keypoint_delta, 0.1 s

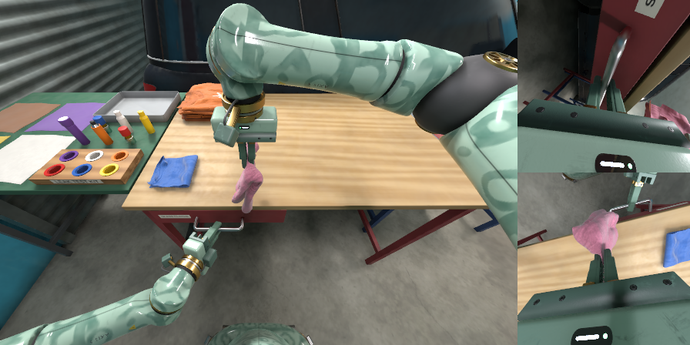R -24 275 272, 0 100 0, -100 0 0, 4. L -131 530 229, 33 28 90, 0 -95 30, 12. Base. Head 0 49. Camera 1251, 0 75 66, 100 0 0

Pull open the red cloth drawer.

R500499499495501500504501499 L501499485500512497500490503 B500500500 E500499
